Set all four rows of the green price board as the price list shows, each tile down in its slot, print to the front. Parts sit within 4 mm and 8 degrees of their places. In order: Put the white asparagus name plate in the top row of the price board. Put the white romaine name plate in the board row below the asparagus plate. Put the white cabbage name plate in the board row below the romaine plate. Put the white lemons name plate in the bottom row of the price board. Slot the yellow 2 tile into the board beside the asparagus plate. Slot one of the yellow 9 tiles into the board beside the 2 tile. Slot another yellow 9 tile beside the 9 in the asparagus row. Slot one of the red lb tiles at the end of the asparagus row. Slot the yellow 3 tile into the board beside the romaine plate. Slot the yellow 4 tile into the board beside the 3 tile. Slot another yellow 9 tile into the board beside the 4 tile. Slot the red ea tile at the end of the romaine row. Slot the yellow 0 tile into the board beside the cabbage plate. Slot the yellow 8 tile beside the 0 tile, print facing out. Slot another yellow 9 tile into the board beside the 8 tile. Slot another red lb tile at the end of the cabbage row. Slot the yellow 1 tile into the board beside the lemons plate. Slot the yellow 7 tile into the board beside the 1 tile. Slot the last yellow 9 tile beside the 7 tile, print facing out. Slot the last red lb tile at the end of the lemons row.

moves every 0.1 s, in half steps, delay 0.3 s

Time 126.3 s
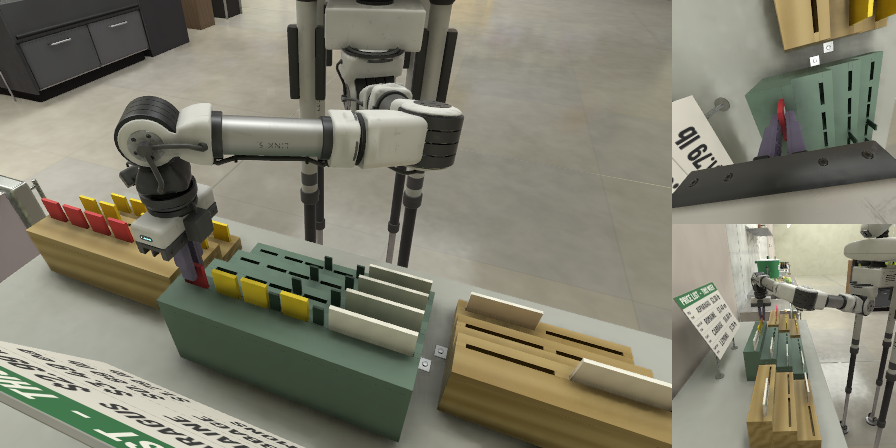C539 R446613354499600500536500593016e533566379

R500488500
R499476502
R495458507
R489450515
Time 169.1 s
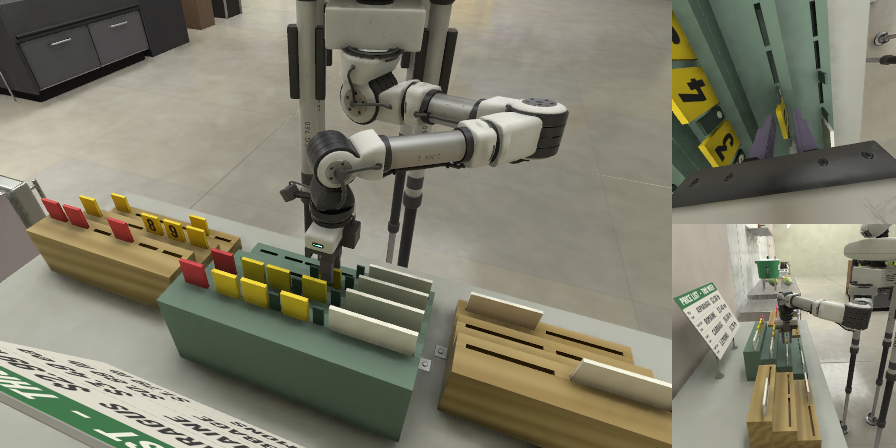C539 R498630372499600500536500593025e583574403

R401470538
R393484541
R390494542
R390498542
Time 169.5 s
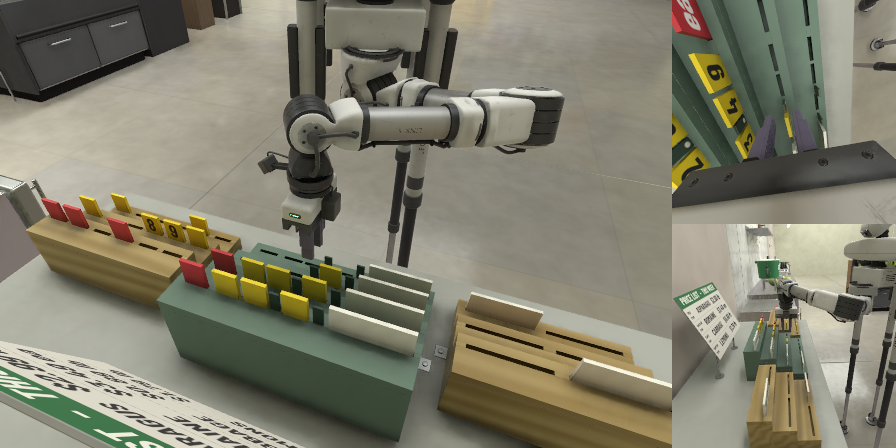C539 R488619376499600500536500593025e576567398

R390500542
R390500542
R390500542
R390498542
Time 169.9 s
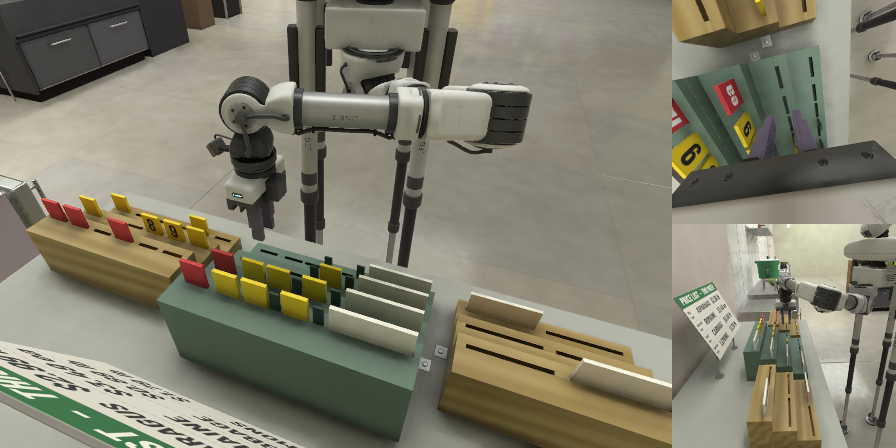C539 R466617384499600500536500593025e556562387

R392500543
R392500543
R392502543e388506497
R393510541
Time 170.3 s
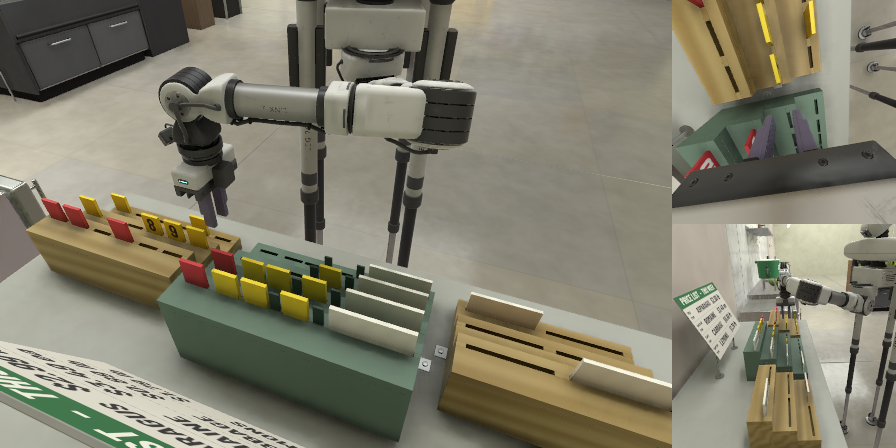C539 R443617392499600501536500593025e533559381

R396522540
R411536534
R434550526
R461558514
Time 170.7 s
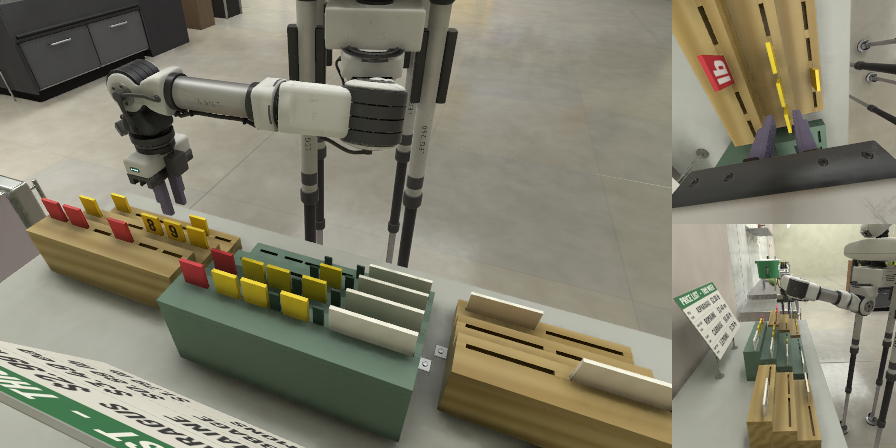C539 R421618401499600501536500593025e510560380

R484556506
R497542501
R502524501
R501510498
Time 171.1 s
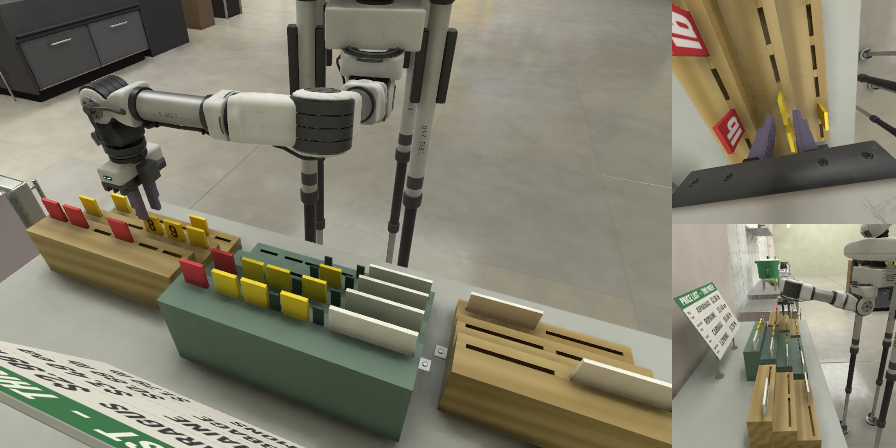C539 R407627407500600501536500593025e494564382

hold
hold
R500500500
hold
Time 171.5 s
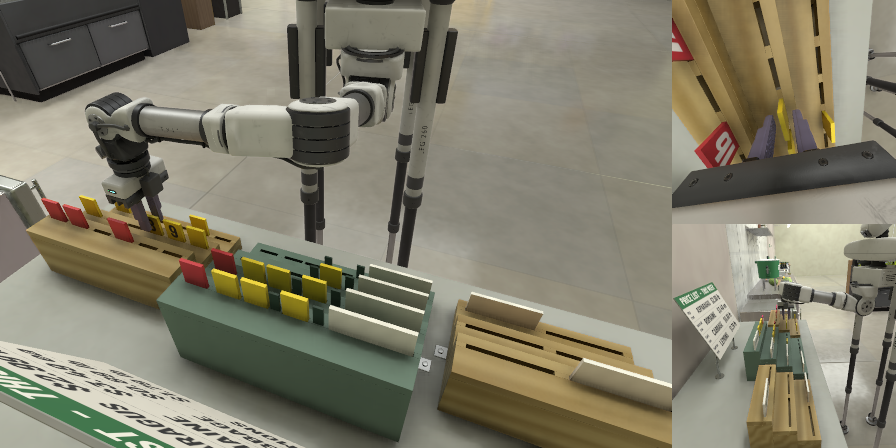C539 R407633407499600500536500593025e494567382

hold
R500500500500500500475
hold
hold
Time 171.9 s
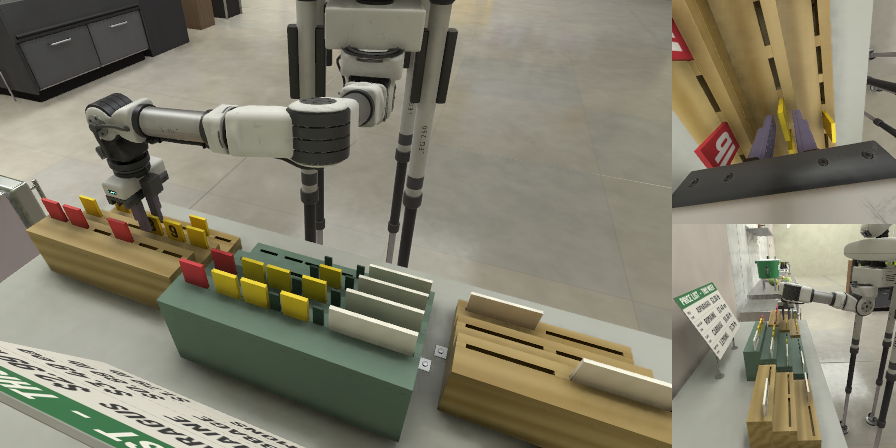C539 R407633407499600500536500593025e494567382

hold
hold
hold
R500498500
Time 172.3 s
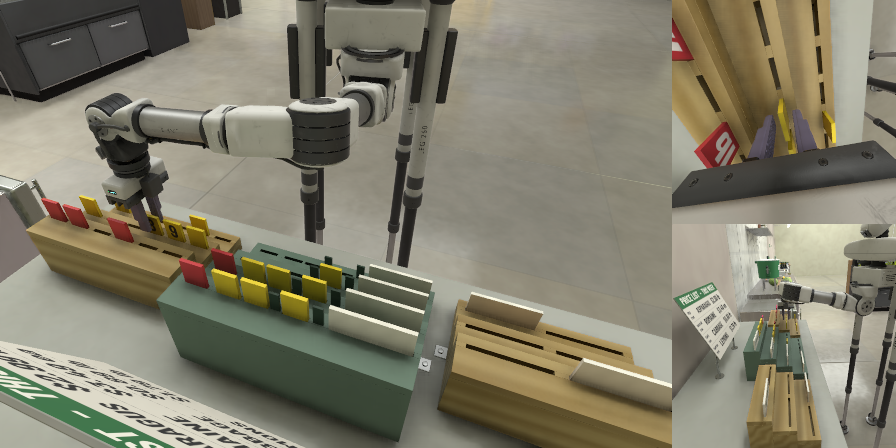C539 R407633407499600500536500593021e494567382

R500488500
R500478500
R500464500
R500456500500498500500
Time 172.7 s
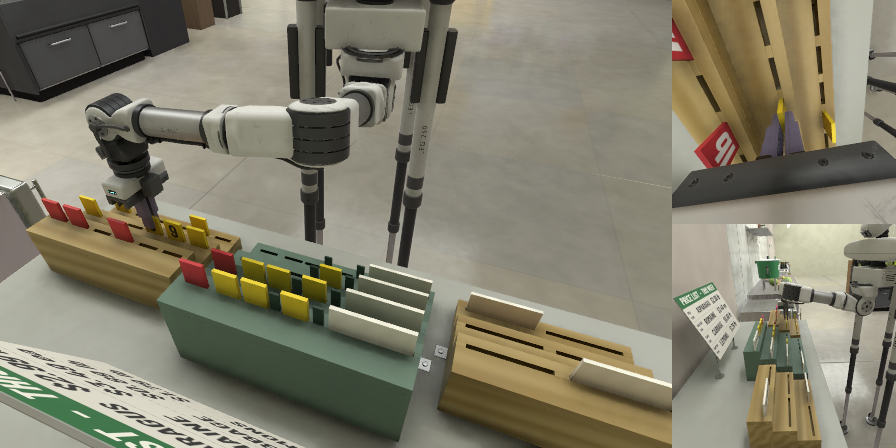C539 R407633407499600500536500593005e494567382

R500454500500488500500
R502458501500478500500
R505460498500468500500
R510462498500462500500
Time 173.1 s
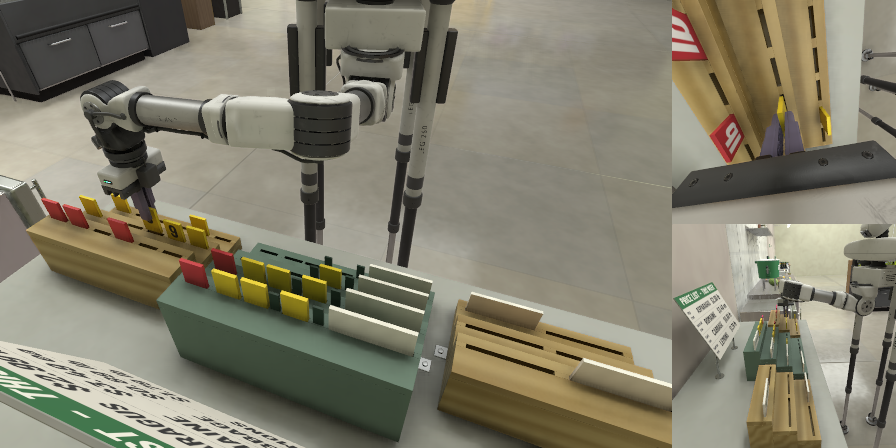C539 R407626407499600500536500593005e494564382

R516466494500460500500
R524470491502458501500
R529476489502458501500e530490496
R532480487500458500500e531510489
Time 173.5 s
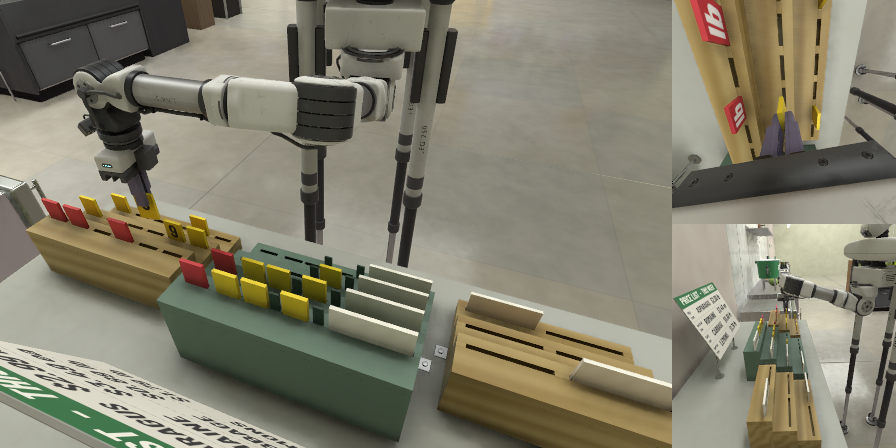C539 R408618406499600500516500599005e496558383

R533484488501460498500e530508491
R534486486501460498500e535494495
R537488485500458500500e538486499
R537490485500458500500e541484500
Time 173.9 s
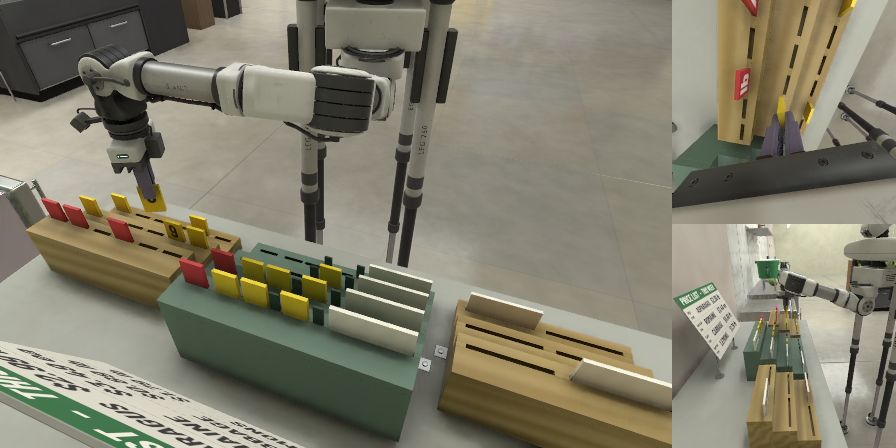C539 R413613404498600500486499599005e502556383

R537492485500458500500e538496497
R537494485501460498500e534516491
R537496485500460500500e536516492
R537498485500458500500
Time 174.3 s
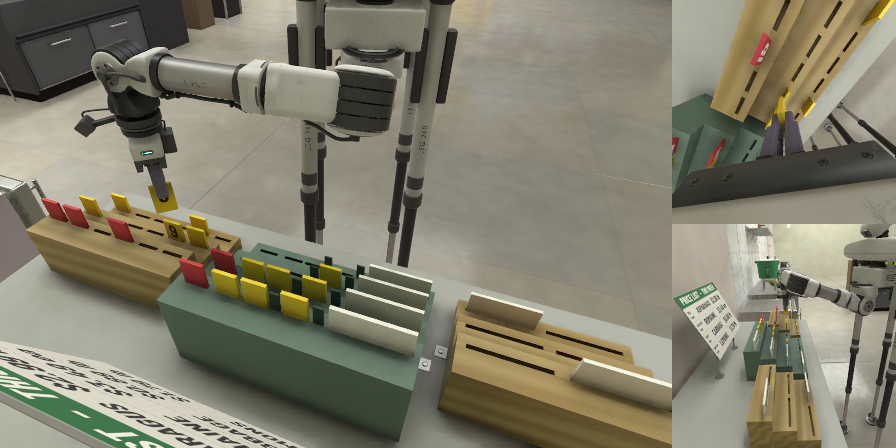C539 R420610401498600500458499591005e509555382

R537496485500458500500
R539498486501458498500
R537498485500460500500
R537500485500460500500e540494504
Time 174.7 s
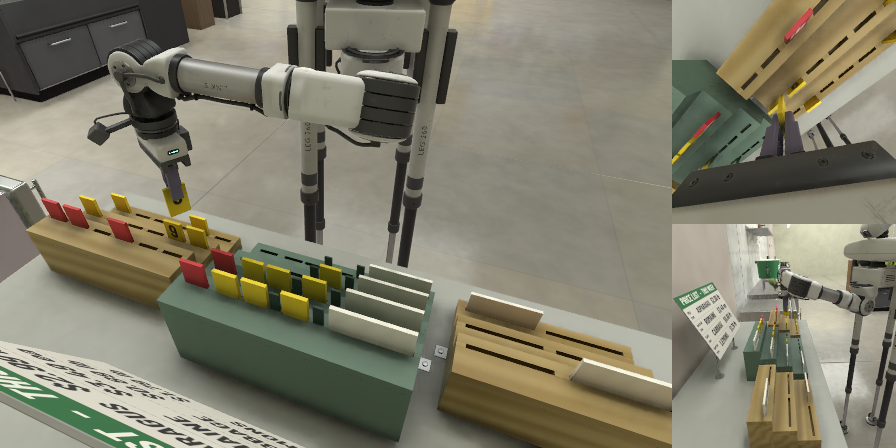C539 R428609398498600500433499575005e517556381

R537498485500458500500e539518495
R539500486500458500500e537522494
R537500485500458500500
R537498485501460498500
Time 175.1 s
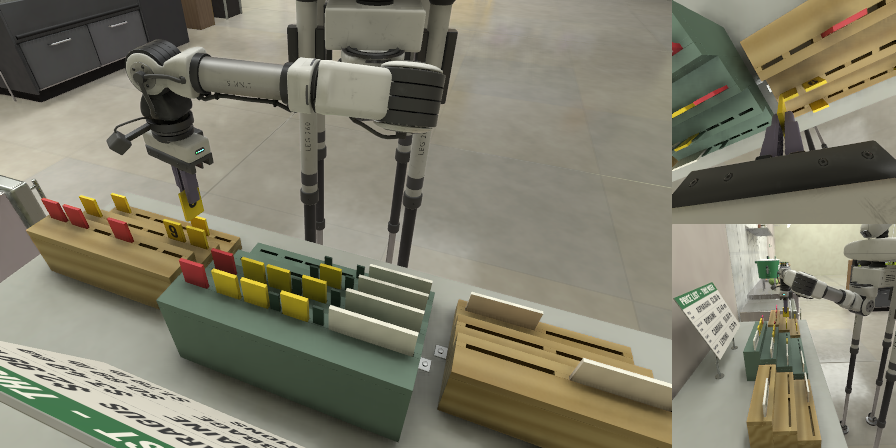C539 R435609396499600500415499552005e526554382

R537498485501460498500
R537500485500460500500
R539500486500458500500
R539498486502458501500e541498511
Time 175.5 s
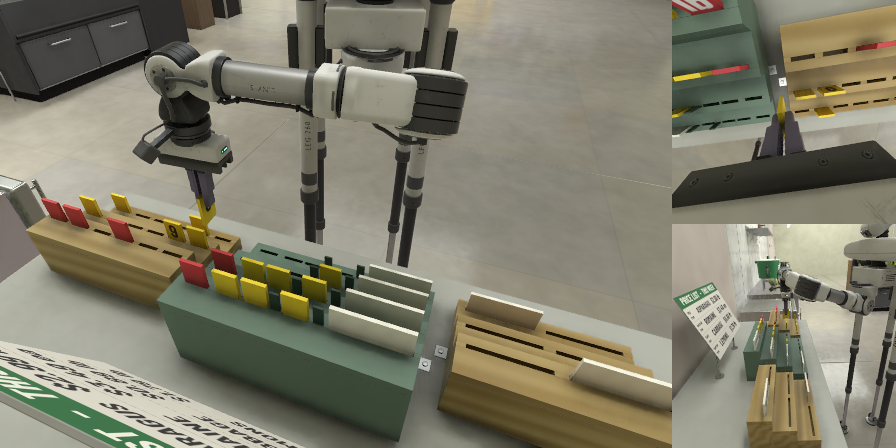C539 R443609393499600500403499525005e533555382

R537498485502458501500e538520503
R537500485500460500500e539526501
R537500485500460500500e538512508
R537498485500458500500
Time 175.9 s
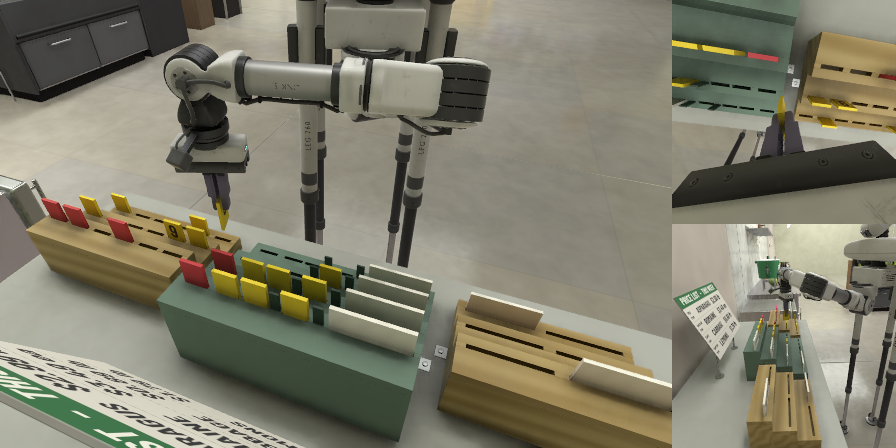C539 R451608390499600500400499495005e542553385

R539498486501458498500
R539500486501458498500
R537500485500460500500
R537502485500460500500
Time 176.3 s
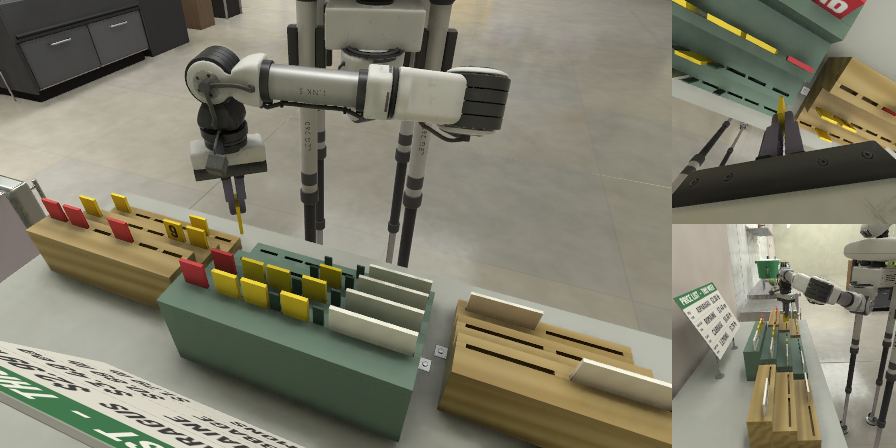C539 R458608387498600500406498467005e550556386

R537502485500458500500
R539502486500458500500
R539502486500458500500e535508515
R539504486500460500500e533532505
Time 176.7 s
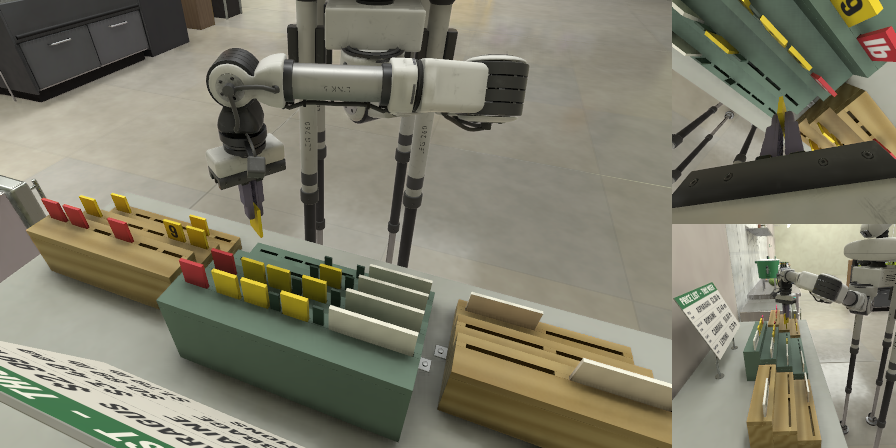C539 R466608384498600500419499441005e557554391

R537506485501460498500e532528507
R535508485501460498500
R536510487500464500500
R533516488500474500500
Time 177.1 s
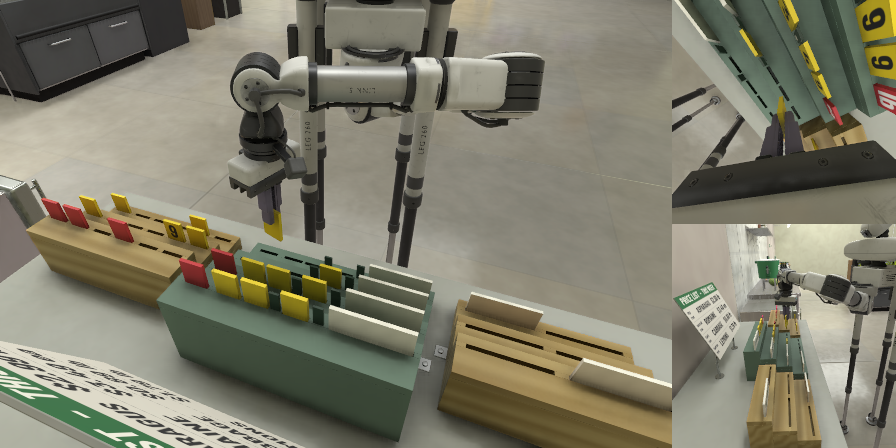C539 R474609381498600500440499420005e564555394

R527528488500486500500
R518534493
R508526497
R503514499500500500500
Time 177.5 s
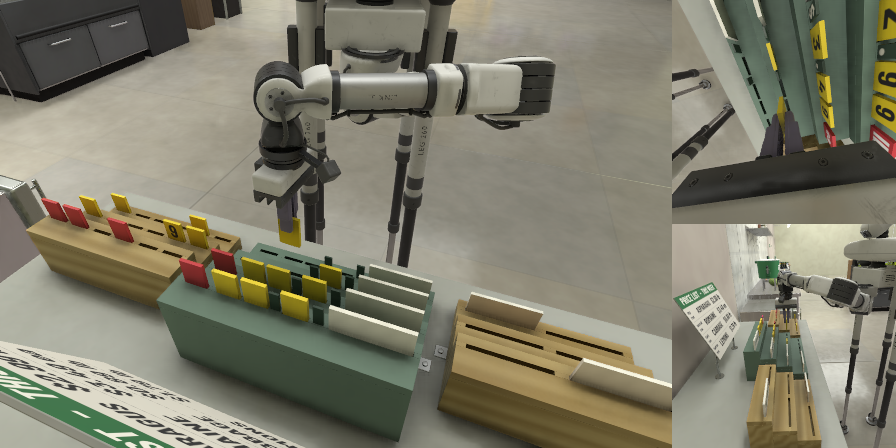C539 R481611378499600500462499408005e570556397

hold
hold
hold
R498506499
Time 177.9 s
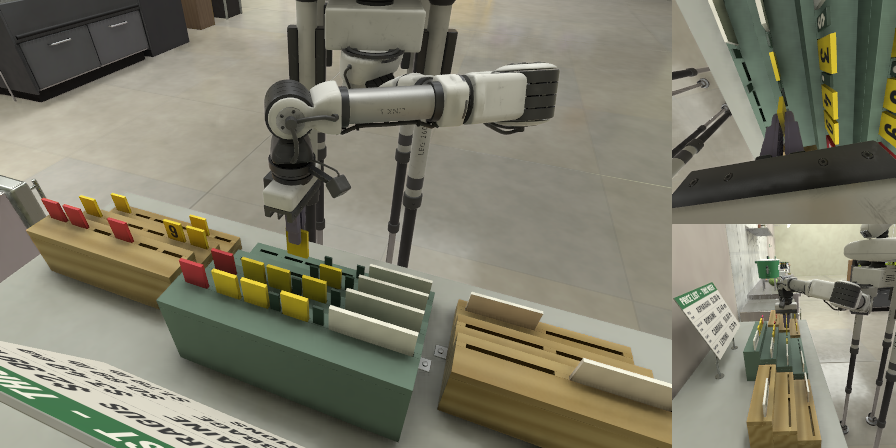C539 R483616377499600500464500407005e572559398

R498514499
R498526499
R499534497
R500536500
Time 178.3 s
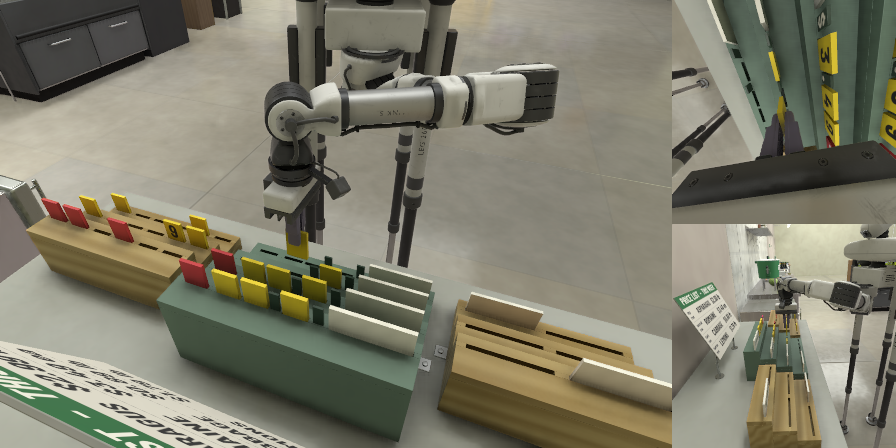C539 R483617377499600500464500407005e572559398

R500536500
R500528500
R500518500
R500510500
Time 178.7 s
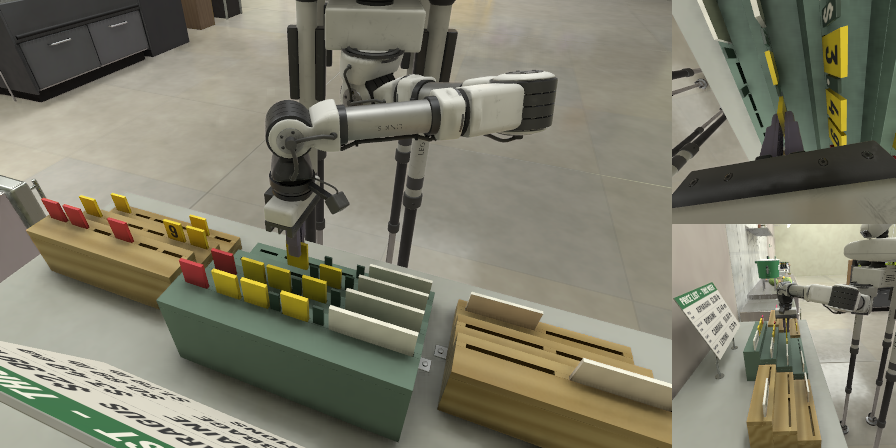C539 R483625377499600500464500407005e572562397

hold
hold
hold
R500502500
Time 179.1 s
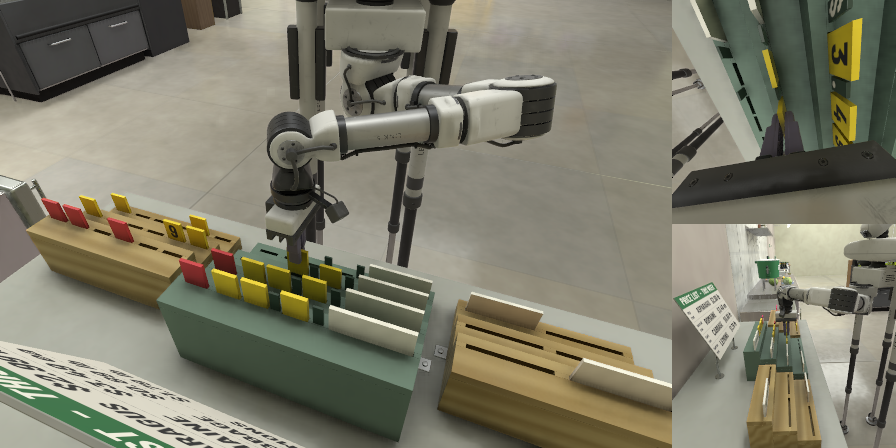C539 R483627377499600500464500407005e572563396

R499504502
R499510502
R500514500501500498500
R500518500
R500518500e498512495
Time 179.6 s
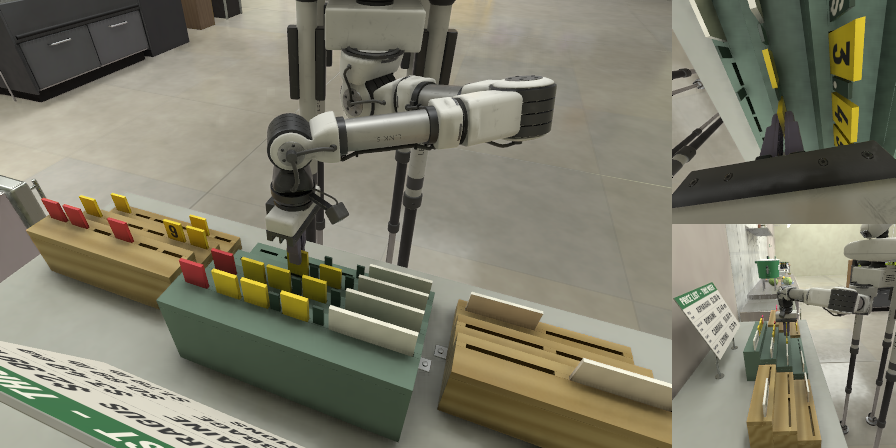C539 R483628377499600500464500407005e572563396

R500516500e502514496
R502512501
hold
hold
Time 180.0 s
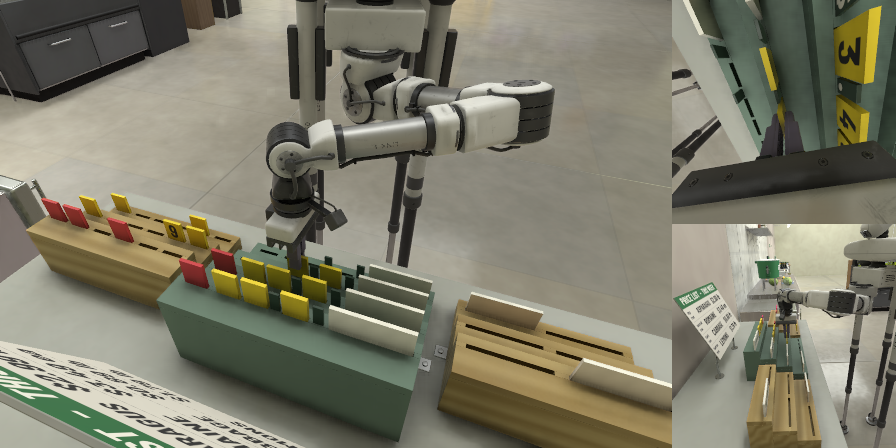C539 R483632377499600501464500407005e571565395

hold
R500500500500500500520
hold
hold
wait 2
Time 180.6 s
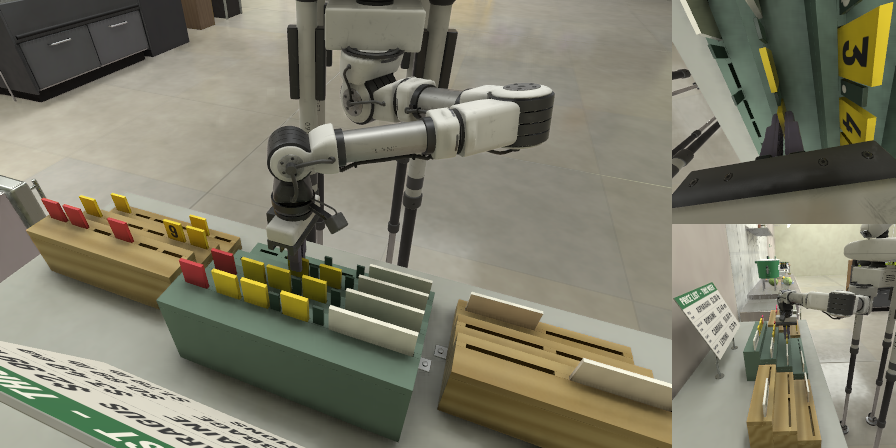C539 R483633377499600501464500407005e572566395

hold
R500494500
R500484500
R498470499
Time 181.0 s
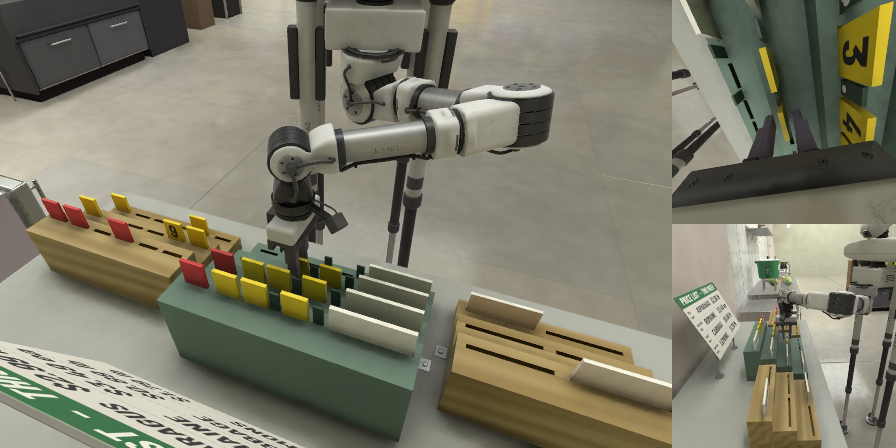C539 R483633377499600501464500407025e572566395

R495456502
R484452506500506500500
R474456510500514500500
R464464513500526500500
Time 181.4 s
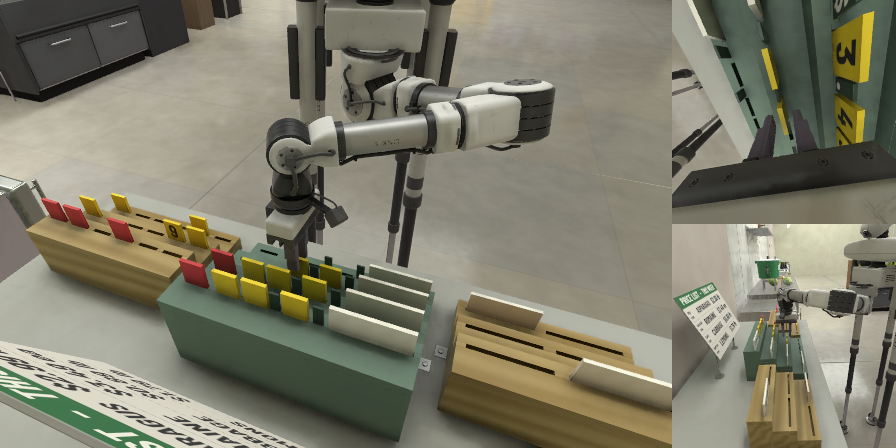C539 R483629377499600501464500407025e572564396

R456472516500536500500
R453480519500540500500
R450486520500542500500
R450490520499542502500e457510473
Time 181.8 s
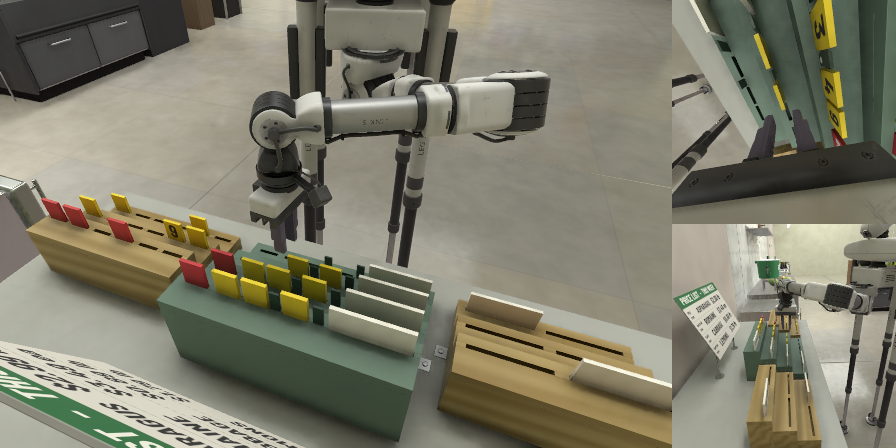C539 R477620380499600500452500412025e568560394

R450492520499542502500
R450496520500540500500
R448498519500540500500
R448498519500540500500
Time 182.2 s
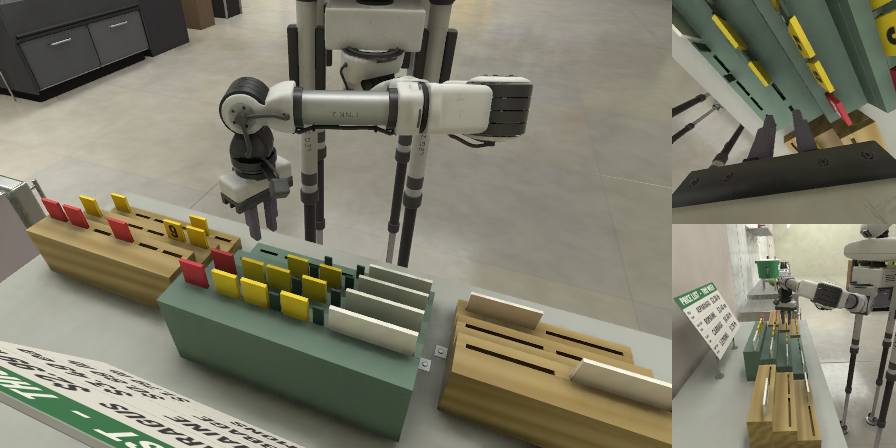C539 R467617383499600500429499430025e559560389

R450498520500542500500
R450500520500542500500
R448500519500542500500
R447500521500542500500
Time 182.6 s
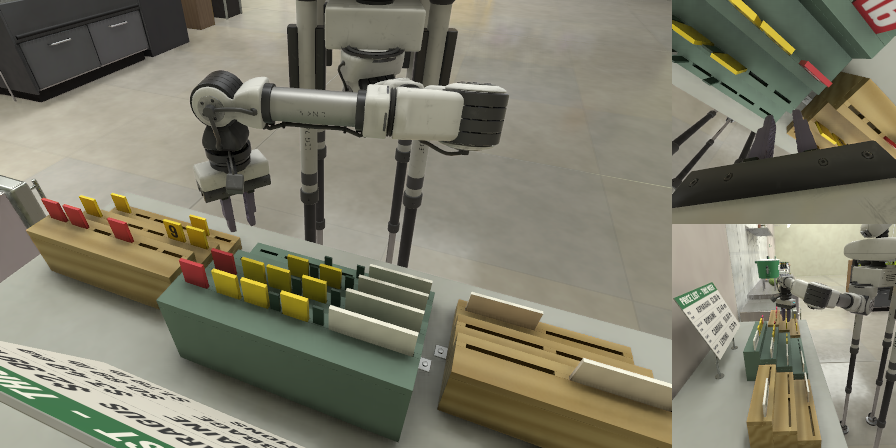C539 R457616387499600500412500453025e549561384

R449500522499540502500
R450502520499540502500e446516488
R450500520500542500500
R448500519500542500500
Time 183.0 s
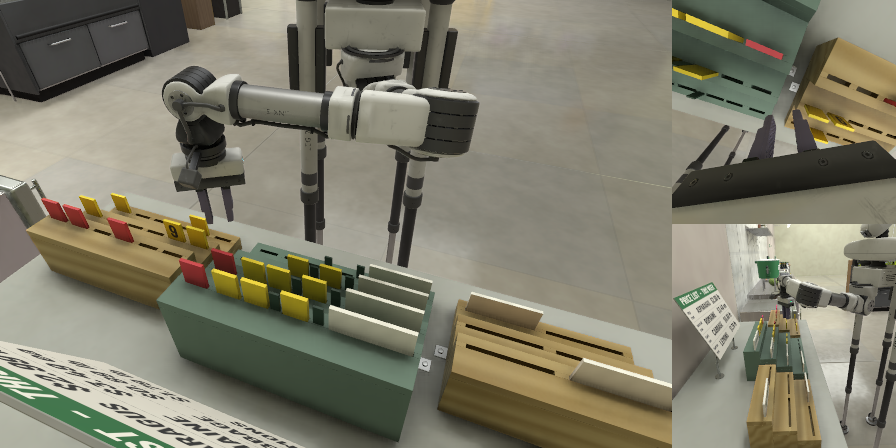C539 R446616392500600500402500482025e538562381

R448500519500540500500
R448500519500540500500
R450500520500542500500
R449500522499542502500
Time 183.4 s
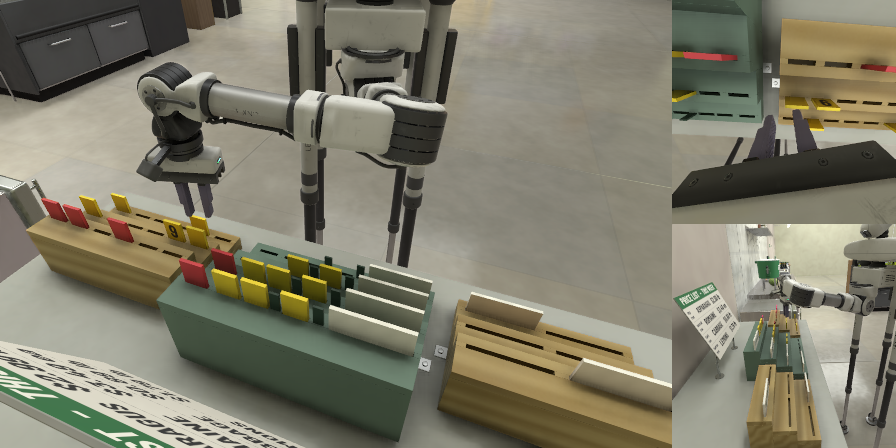C539 R436617396499600500401499511025e526564379

R449500522501540503500
R447500521500540500500
R448500519500542500500
R448500519500542500500
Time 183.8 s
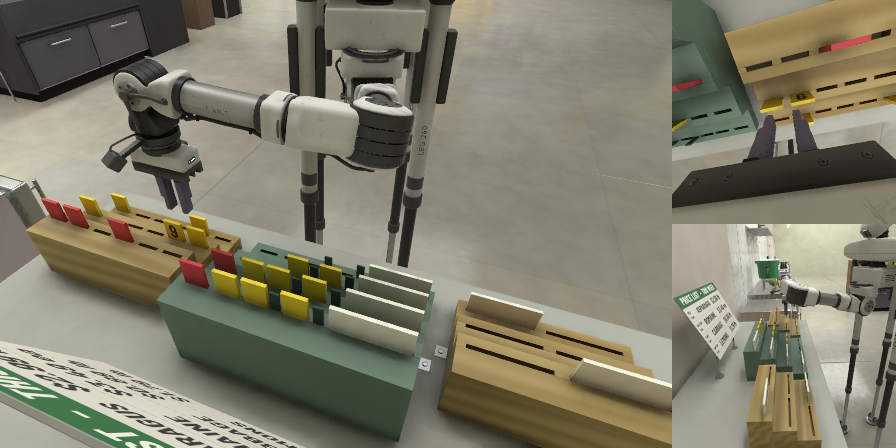C539 R426617400499600500408499539025e515566378

R450500520500542500500
R450500520499540502500
R450500520499540502500
R450500520500542500500
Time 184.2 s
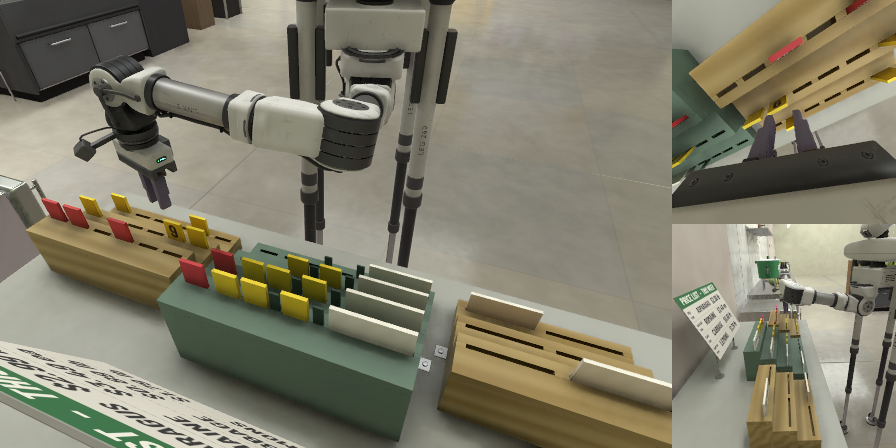C539 R415616404499600501424499564025e503567379

R449500522500542500500
R447500521500542500500
R448500519499540502500
R450500520499540502500
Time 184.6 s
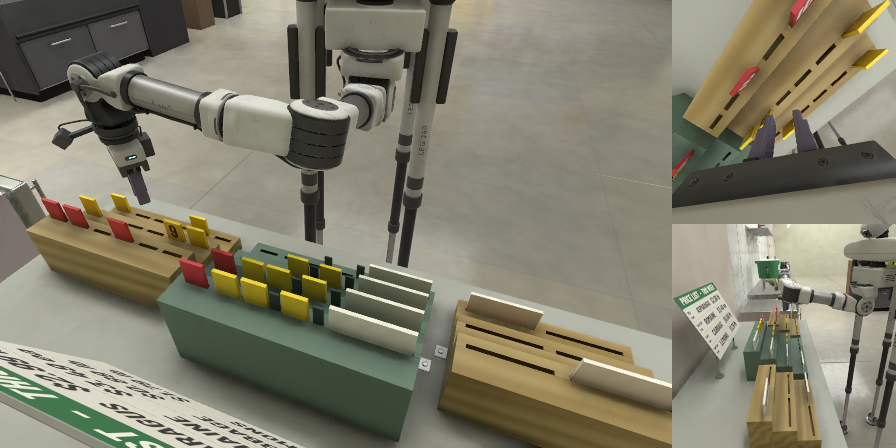C539 R405616408499600501446499584025e493568382

R450502520500540500500
R449502522500542500500
R450504520500542500500
R450504520499542502500
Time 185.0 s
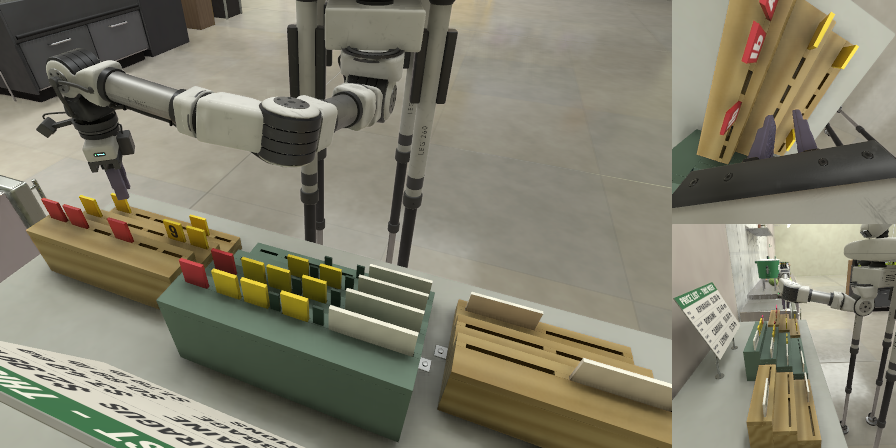C539 R394616412499600500472499596025e482569386

R450506520499542502500
R450508520500540500500
R450510520500540500500
R453516519500538500500
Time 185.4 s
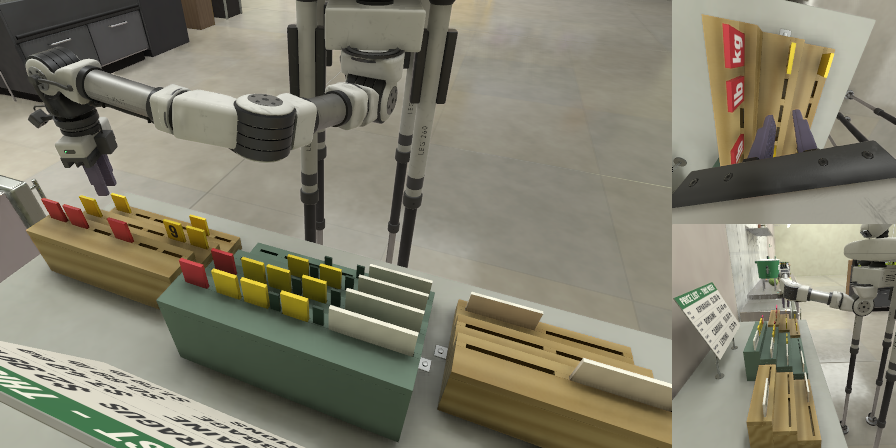C539 R384617416499600500502500600025e472570391

R455522518499532502500
R461532516499522502500
R468540513
R480546507
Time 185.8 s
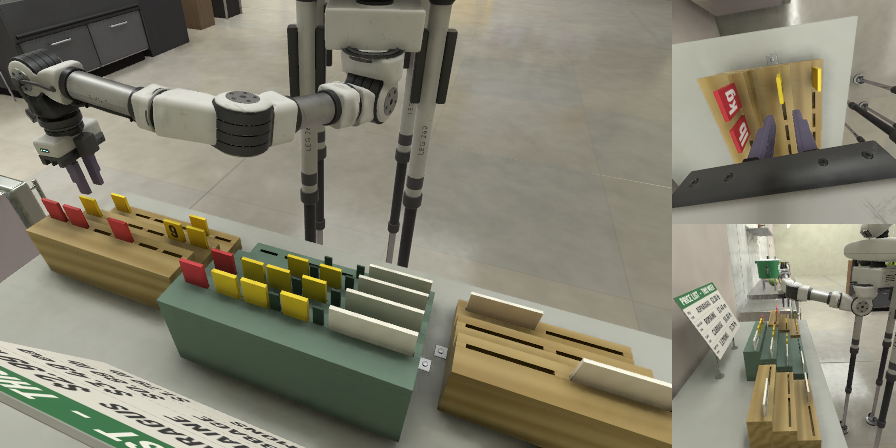C539 R374620420499600501529500596025e462572398

R492550503500500500500
R498542499
R500524500
R500510500
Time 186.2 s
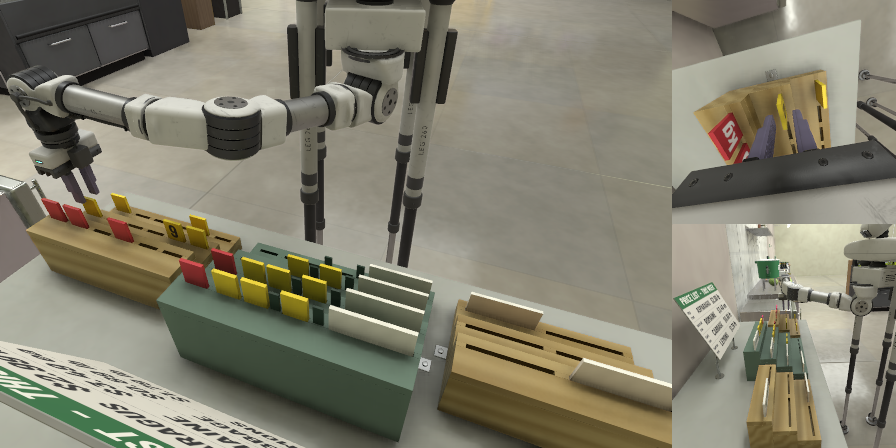C539 R368628422499600500536500593025e457576402

hold
hold
hold
R500500500500500500475
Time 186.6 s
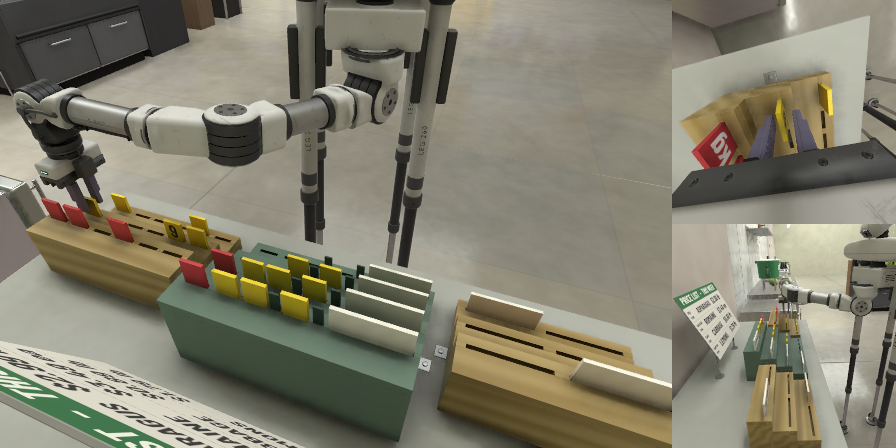C539 R368633422499600500536500593025e457579401

hold
hold
hold
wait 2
R502494501
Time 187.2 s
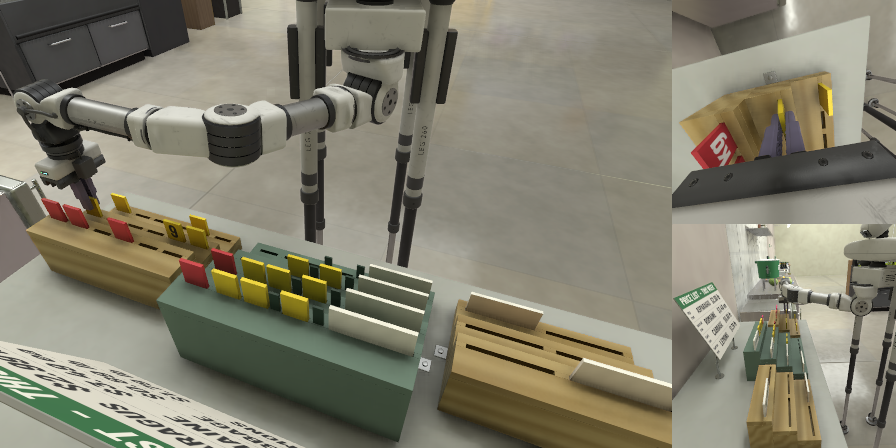C539 R368633422499600500536500593006e457579401

R502484501e500498500
R501464503e499494502
R501444503e498478506
R507426499
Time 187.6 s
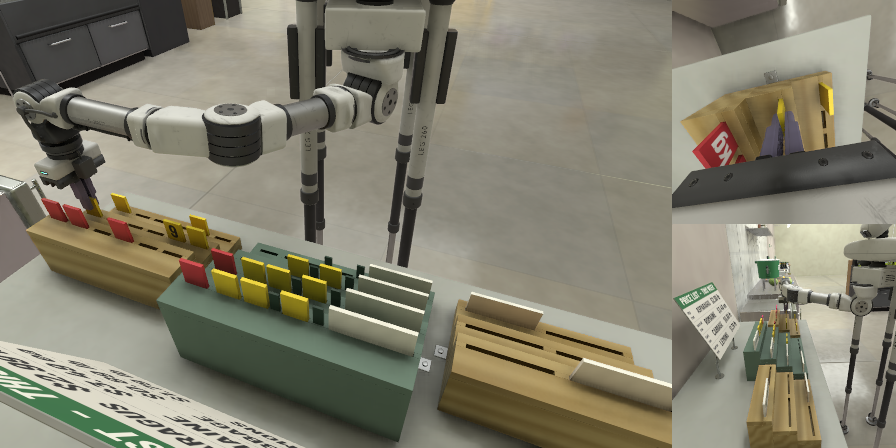C539 R368632421499600500536501593005e457579401

R521422492
R543430481
R571444472
R595462462
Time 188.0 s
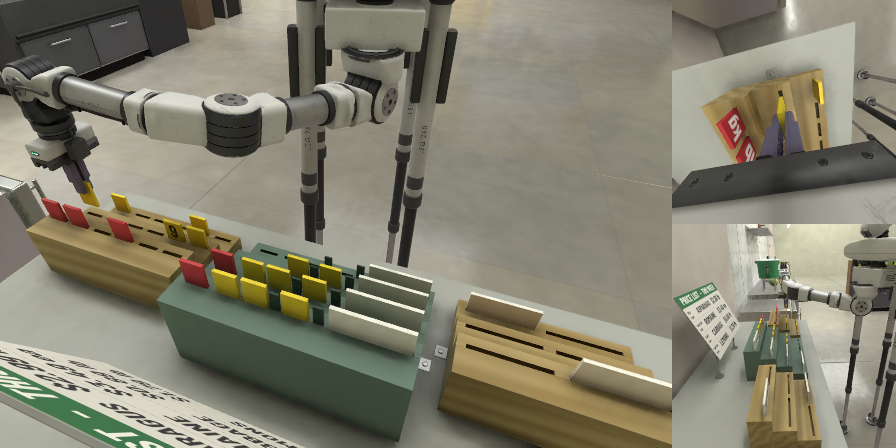C539 R369620421498600500536500593005e457575402

R605478458
R609490455
R610496456e611478450
R610500458e614476458
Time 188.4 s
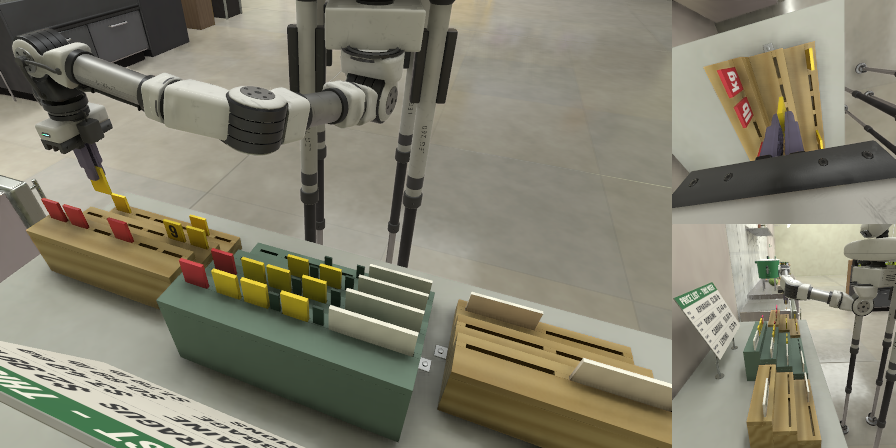C539 R384610416498600500536501593005e468568394

R610500458
R610502458
R610502456
R610500456
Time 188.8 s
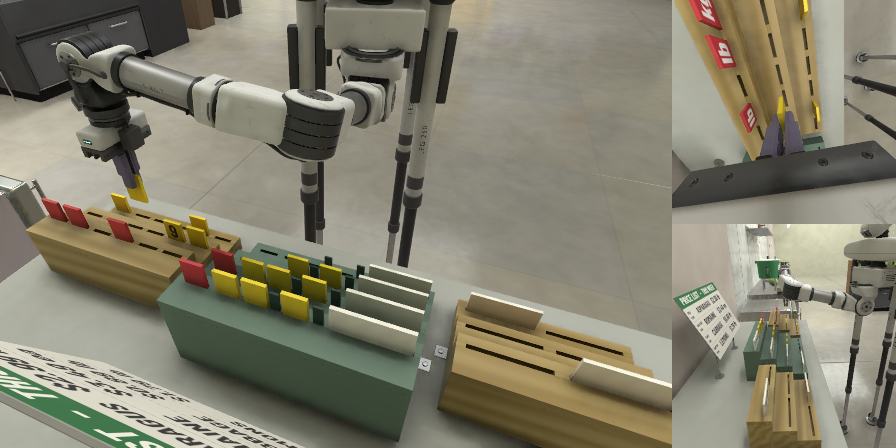C539 R407609407498600500536500593005e490565383

R610500456
R610500456
R610500456e623486514
R610502458e620480524
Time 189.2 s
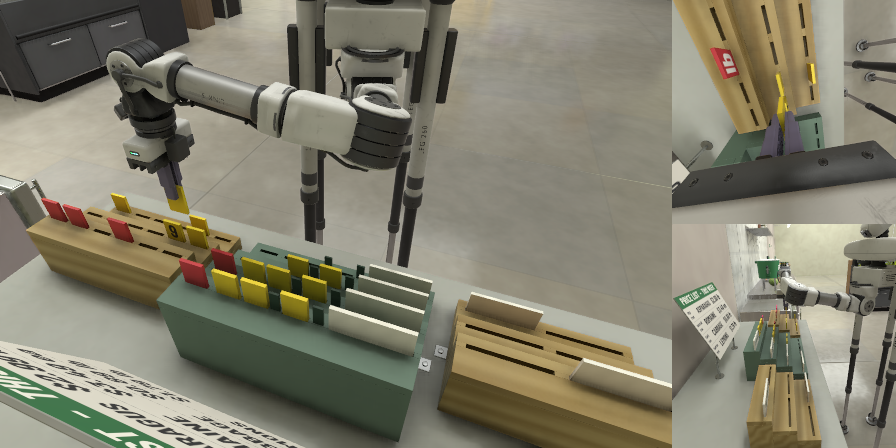C539 R429609398498600500536500593005e514566378

R610506458e617498527
R607514459
R603526459
R581540468
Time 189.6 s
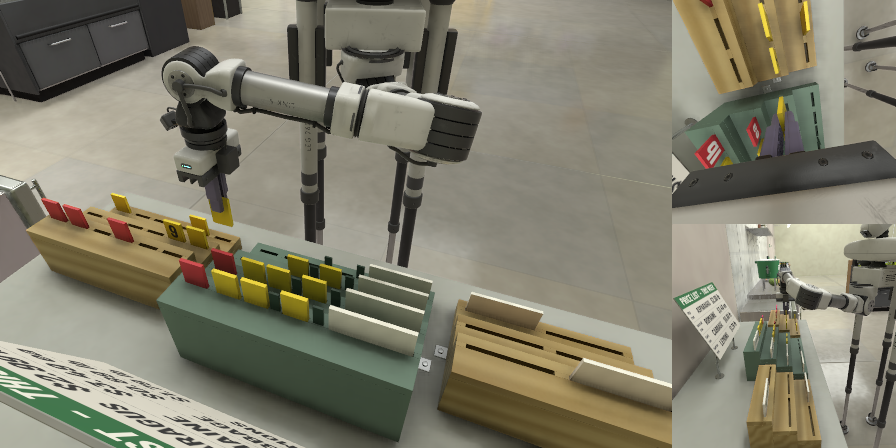C539 R452610390498600500536500593005e538564380

R553554479
R526560490
R511558496
R503544499
